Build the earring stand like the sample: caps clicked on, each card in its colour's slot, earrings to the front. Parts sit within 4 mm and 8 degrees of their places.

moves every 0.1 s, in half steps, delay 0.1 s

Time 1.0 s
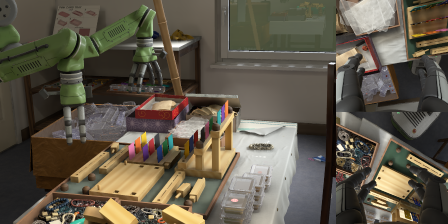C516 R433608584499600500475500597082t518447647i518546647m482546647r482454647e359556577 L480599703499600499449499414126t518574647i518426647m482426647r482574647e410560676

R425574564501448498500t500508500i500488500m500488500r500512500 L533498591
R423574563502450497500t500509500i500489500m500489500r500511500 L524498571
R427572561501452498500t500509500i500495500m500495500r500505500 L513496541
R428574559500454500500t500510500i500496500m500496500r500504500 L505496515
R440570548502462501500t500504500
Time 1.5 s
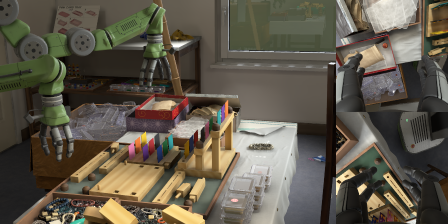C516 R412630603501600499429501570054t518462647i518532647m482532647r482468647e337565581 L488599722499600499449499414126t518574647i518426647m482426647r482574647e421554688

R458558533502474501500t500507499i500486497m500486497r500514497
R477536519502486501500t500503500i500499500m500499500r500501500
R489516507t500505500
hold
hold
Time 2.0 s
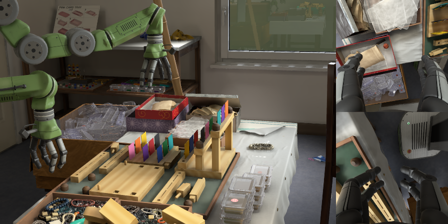C516 R406639608500600500421500561044t518469647i518529647m482529647r482471647e334568582 L488599722500600500449500414126t518574647i518426647m482426647r482574647e421555688

hold
L497496498
hold
R497496498
hold
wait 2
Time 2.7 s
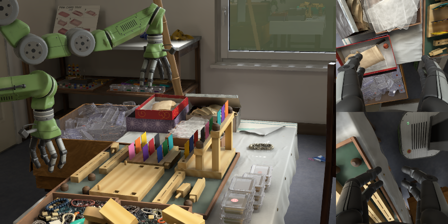C516 R406639608500600500421500561044t518470647i518530647m482530647r482470647e334568581 L488599722500600500449500414126t518574647i518426647m482426647r482574647e421555688

R498494499 L496492500
R498480499e502482501 L496480500e500482500
R497464501e502466501 L498464499e502466501
R497452501e502458501 L498450499e502456501
R496452500e502458501 L496450500e502456501
R498452499e502456501 L496450500e502456501
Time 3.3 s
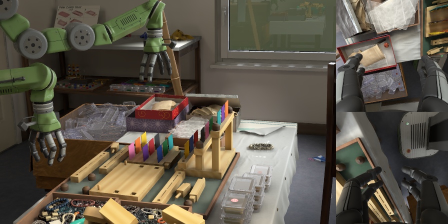C516 R406630608500600500421500561044t518470647i518530647m482530647r482470647e334560581 L488591722500600500449500414126t518574647i518426647m482426647r482574647e421546688

R498458499e502456501 L497454498e502458501
R498460499e502458501 L498458499e502458501
R498466499e502462501 L497466501e500462500
R497478498e502472501 L496478500e500476500
R496492500 Le498490499
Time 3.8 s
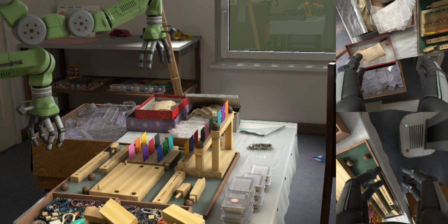C516 R406620608500600500421500561044t518470647i518530647m482530647r482470647e334549581 L488580722500600500449500414126t518574647i518426647m482426647r482574647e421536688

hold
hold
hold
R498498499 B502502501
B509508504
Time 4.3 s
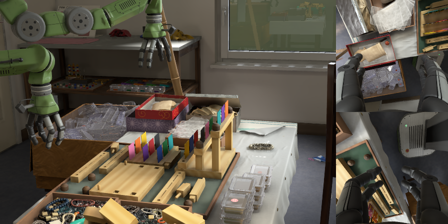C516 R406620608500600500421500561044t518470647i518530647m482530647r482470647e334549581 L488580722500600500449500414126t518574647i518426647m482426647r482574647e421535688

B518517509
B527525513
B533532517
B539537520
B543541522
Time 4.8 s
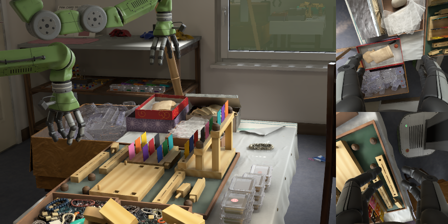C516 R427620617500600500418500557044t518470647i518530647m482530647r482470647e357549587 L503580736500600500454500411126t518574647i518426647m482426647r482574647e438535699

B546544523
B546545523
B545543523
B543540521
B539537519
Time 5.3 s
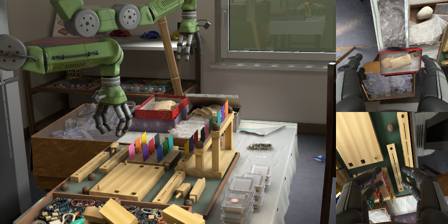C516 R461620635500600500413500549044t518470647i518530647m482530647r482470647e393549599 L526580760500600500462500408126t518574647i518426647m482426647r482574647e464535717

B533531517
B525524513
B518516509
B509508504
hold
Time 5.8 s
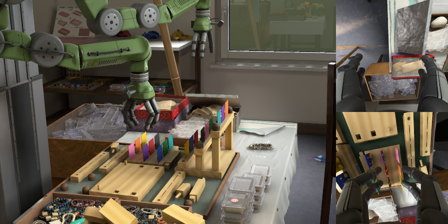C516 R478620646499600500411499545044t518470647i518530647m482530647r482470647e410549606 L537581773500600500466499406126t518574647i518426647m482426647r482574647e476535727

hold
hold
hold
hold
hold
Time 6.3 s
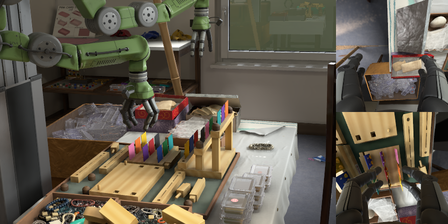C516 R477620645500600500411500546044t518470647i518530647m482530647r482470647e411549606 L536580772500600500466500406126t518574647i518426647m482426647r482574647e477535727

hold
hold
hold
R494498499i500499500m500499500r500501500
R483496508495494497500t500505500i500495500m500495500r500505500
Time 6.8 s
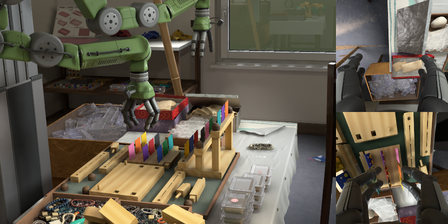C516 R477620645500600500411500546044t518470647i518530647m482530647r482470647e410549606 L536580772500600500466500406126t518574647i518426647m482426647r482574647e477535727

R464498520485486493500
R435520537473478490500t500505500i500495500m500495500r500505500
R410544550463470487500t500501499i500497499m500497499r500503499
R398564555458466488500t500505499i500492498m500492498r500508498
R403572551459468491500t500502499i500497499m500497499r500503499
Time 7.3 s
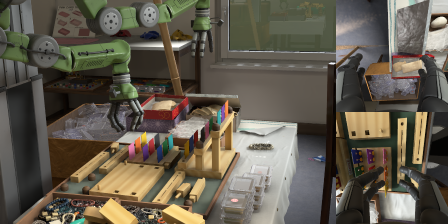C516 R461626654510597478405516526033t518475646i518524646m482524646r482476646e405550609 L537580772500600500466500406126t518574647i518426647m482426647r482574647e477535727

R430566537471476494500t500506499i500492498m500492498r500508498
R458554523483486497500t500499501i500502501m500502501r500498501
R480530509493494500500t500499501i500503501m500503501r500497501
R493510500
hold
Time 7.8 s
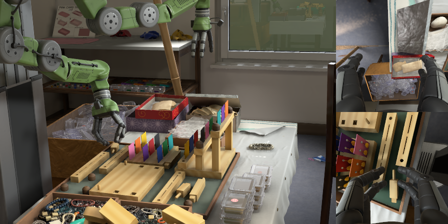C516 R449639661519590461403523506028t518478646i518521646m482521646r482479646e404556620 L537580772500600500466500406126t518574647i518426647m482426647r482574647e477535727

R498498499
R500500500t500502500i500498500m500498500r500502500
R500520500t500504500i500496500m500496500r500504500
R502536501t500504500
R500526500t500504500i500496500m500496500r500504500
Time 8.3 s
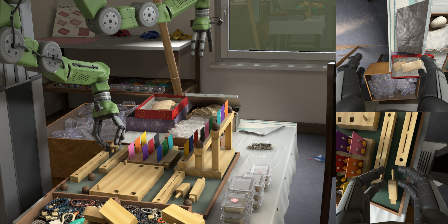C516 R449644661518590461403523507023t518481646i518520646m482520646r482480646e405558621 L537580772500600500466500406126t518574647i518426647m482426647r482574647e477535727

R497508501503500499500t500504500i500496500m500496500r500504500
Rt500501500i500499500m500499500r500501500
Rt500499500
hold
R498498499
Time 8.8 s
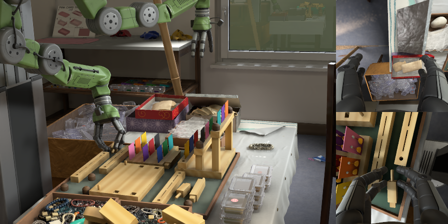C516 R449645661518591462403523507019t518482646i518518646m482519647r482481647e405558621 L537580772500600500466500406126t518574647i518426647m482426647r482574647e477535727

R499494497504500500500
R499488497512500503500
R499480494529498506500
R501474491541496509500t500501500i500499500m500499500r500502500
R499470490550498510500
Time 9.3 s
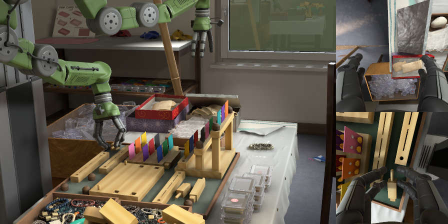C516 R449642661515596476402518509020t518482646i518518646m482519647r482481647e403558614 L537580772500600500466500406126t518574647i518426647m482426647r482574647e477535727

R499470490552498511500e458506420
R501470491552496511500m500498500e456510431 Le502500501
R501474494550498510500
R500480496536500506500m500498499
R499490497521498504500
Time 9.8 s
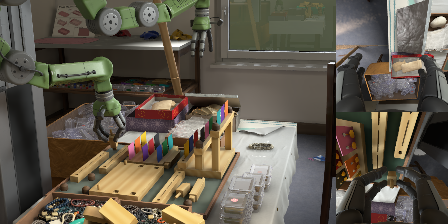C516 R449634660506597523401503512018t518483646i518517646m482518647r482482647e391559594 L537580772500600500466500406126t518574647i518426647m482426647r482574647e477535727

R498494499515498502500
R499494497512500503500r500501499
R498494496512500503500
R498492496512500503500m500499500
R498494496
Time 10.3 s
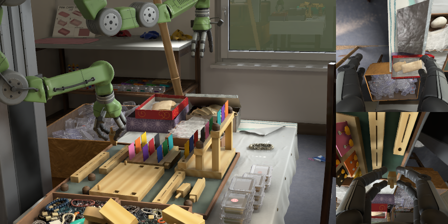C516 R449632660503593537401498512018t518483646i518517646m482518646r482482646e386576590 L537580772500600500466500406126t518574647i518426647m482426647r482574647e477535727

hold
R496500500500498500500
hold
hold
hold
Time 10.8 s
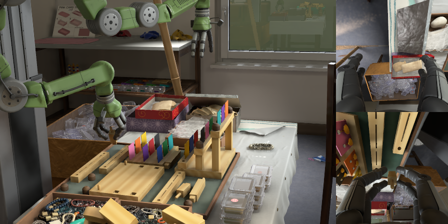C516 R449632660502592538401498511018t518483646i518517646m482518647r482482646e385577590 L537580772500600500466500406126t518574647i518426647m482426647r482574647e477535727

hold
hold
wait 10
R498498499e502506501
R498494496t500504499i500495498m500494498r500506498
R501478479497500501500t500506498i500492497m500490497r500510497
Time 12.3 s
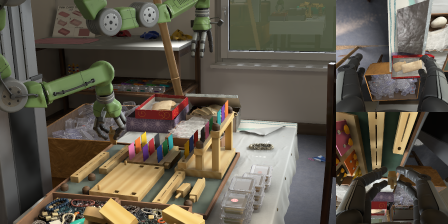C516 R449632660502592538401498511018t518483646i518517646m482518647r482482646e385578590 L537580772500600500466500406126t518574647i518426647m482426647r482574647e477536727

R504464455492502502500t500506498i500492497
R507464420485504505500i500494498m500490496r500510497
R513468391482506506500t500502499m500490497
R516474376480508506500
R516480371475508506500
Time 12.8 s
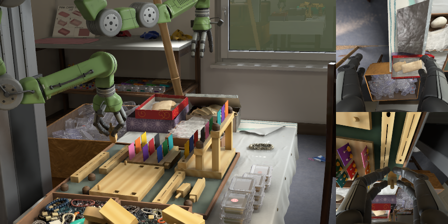C516 R452623640500596528401496515003t518489644i518508643m482517646r482483646e382574591 L537580772500600500466500406126t518574647i518426647m482426647r482574647e477536727

R516486371475506506500
R516490371475506506500e507492516 Le502498501
R515494368475508506500
R515496368476508504500
R515500368475508503500
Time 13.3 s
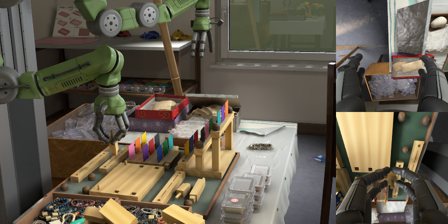C516 R457620605497600508403495522002t518490644i518508643m482517646r482483646e383571594 L537580772500600500466500406126t518574647i518426647m482426647r482574647e477535727

R515504368474508505500
R516510371475508503500
R515516380477506502500
R510526412482504503500
R505530447487504502500
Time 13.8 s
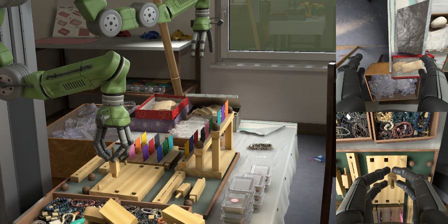C516 R461623571493599489405497530002t518490644i518508643m482517646r482483646e391571595 L537580772500600500466500406126t518574647i518426647m482426647r482574647e477535727

R500522474
R498508492497500498500
R498500499
hold
hold
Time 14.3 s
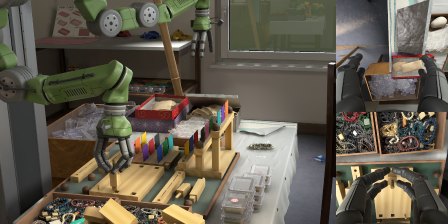C516 R462627566493599485405498531002t518490644i518508643m482517646r482483646e391572595 L536580772500600500466500406126t518574647i518426647m482426647r482574647e477535727

R501502498497498501500
R501504498
R500504500498498499500
R497508501
R496518500
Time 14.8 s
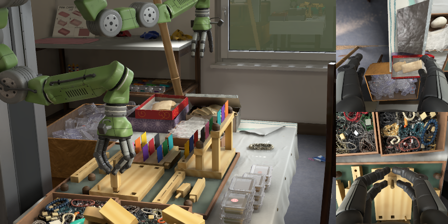C516 R462628566493598483404498530002t518490644i518508643m482517646r482483646e391572595 L537580772500600500466500406126t518574647i518426647m482426647r482574647e477535727

R498526499
R498520499
hold
hold
Rr500509497
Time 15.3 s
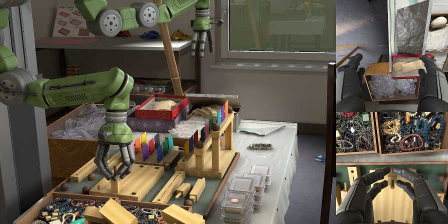C516 R462632566493598483404498530002t518490644i518508643m482517646r482483646e391574595 L537580772500600500466500406126t518574647i518426647m482426647r482574647e477535727

Rt500497501i500504501m500494498r500506498
Rt500491502i500510503m500501499r500499500
Rt500488502i500514503m500505500r500494500
Rt500490502i500512503m500506501r500494501
Rr500494500
R498498499r500497501
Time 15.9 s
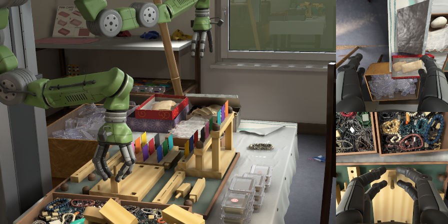C516 R462632566493598483404498530024t518479646i518519646m482521646r482479646e391574595 L537580772500600500466500406126t518574647i518426647m482426647r482574647e477535727

R498492499m500501500r500499500
R498482499
R498458499
R500438500
R508444502
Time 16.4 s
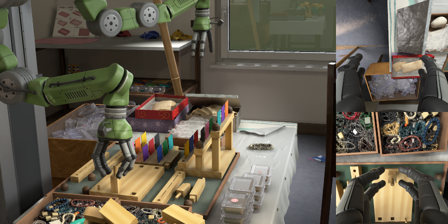C516 R462627566494598483404499530029t518477647i518522647m482523647r482477647e391572595 L537580772500600500466500406126t518574647i518426647m482426647r482574647e477535727

R521462508504500500500
R554484519511500497500
R584504531515500495500
R600516536518498494500
R606524537519498493500
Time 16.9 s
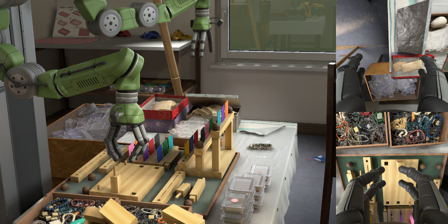C516 R476620572495599491404498529029t518477647i518522647m482523647r482477647e407570592 L536580772500600500466500406126t518574647i518426647m482426647r482574647e477535727

R606528537520500491500
R605532539520500491500
R603536538520498491500
R603538538520498491500
R600544536518500490500
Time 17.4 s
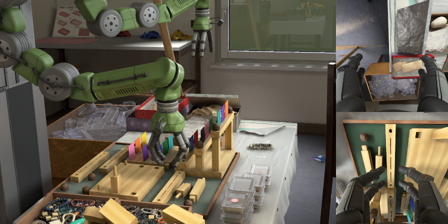C516 R503628582500600507404498528029t518477647i518522647m482523647r482477647e427569589 L537580772500600500466500406126t518574647i518426647m482426647r482574647e477535727

R592548533516500489500
R565546524512500491500e560472495
R534538514509502494500
R510522506
R500508500
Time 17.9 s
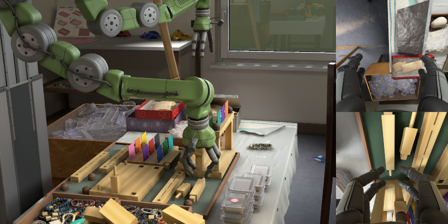C516 R524640590504598520404499527029t518477647i518522647m482523647r482477647e445563587 L537580772500600500466500406126t518574647i518426647m482426647r482574647e477535727

hold
hold
hold
hold
hold
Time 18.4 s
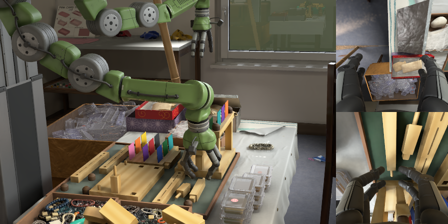C516 R524641590506598520404500528029t518477647i518522647m482523647r482477647e445563587 L537580772500600500466500406126t518574647i518426647m482426647r482574647e477535727

R498500499
hold
hold
hold
R499518502t500505500i500494500m500494500r500505500
R498534503
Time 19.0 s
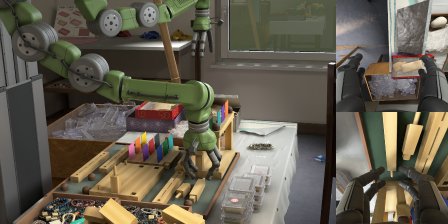C516 R525643590506598520404500528028t518478647i518522647m482522647r482477647e446563587 L537580772500600500466500406126t518574647i518426647m482426647r482574647e477535727

R496526502t500505500m500494500r500505500
Rt500505500i500496500m500495500r500505500
R498498499t500501499i500498499m500498499r500501499
hold
Rt500500499
R498496499r500499500
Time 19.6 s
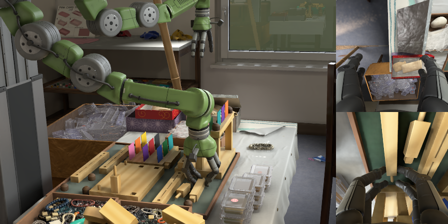C516 R524646590506598520404500528020t518481646i518517647m482516646r482483646e447563587 L537580772500600500466500406126t518574647i518426647m482426647r482574647e477535727

R498486496497500501500
R497472493494500501500
R494454487493500503500
R490438478492500502500
R487432464489500503500
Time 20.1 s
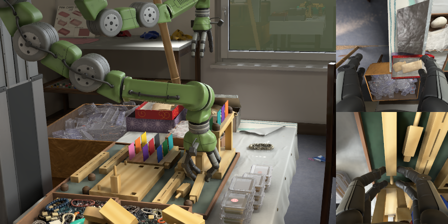C516 R524639588505599516404500528020t518481646i518517646m482516646r482482646e445563588 L537580772500600500466500406126t518574647i518426647m482426647r482574647e477535727

R483436455491500504500
R482444445490500505500
R481454436490500505500
R478464430488500504500
R476476429489500503500
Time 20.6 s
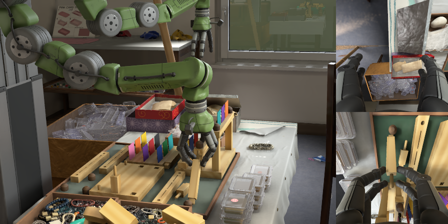C516 R520624574502600506404500528020t518481646i518517646m482516646r482482646e442560584 L537580772500600500466500406126t518574647i518426647m482426647r482574647e477535727

R479486435491500504500
R481496446493500503500
R488498469496500502500
R495500490
hold
